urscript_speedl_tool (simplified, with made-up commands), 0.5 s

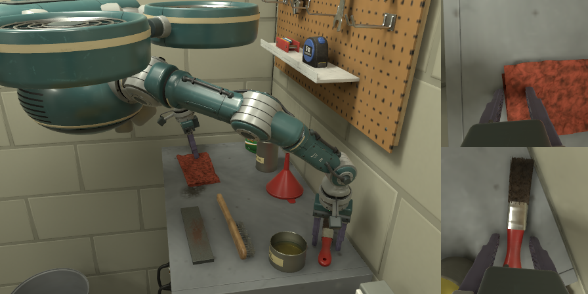R 261 600 730, 5 98 17, 95 0 -31, 44. L -89 600 1223, 23 97 2, 25 -4 -97, 32. Camera 615, 0 43 90, 100 0 0

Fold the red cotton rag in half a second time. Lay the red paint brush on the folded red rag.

right: speedl(in_tool([0.000, 0.000, 0.000, 0.00, 0.00, 0.00]), a=5)
right: rq_move(254)
left: speedl(in_tool([-0.001, 0.019, 0.003, 0.00, -0.01, 0.00]), a=5)
left: rq_move(229)
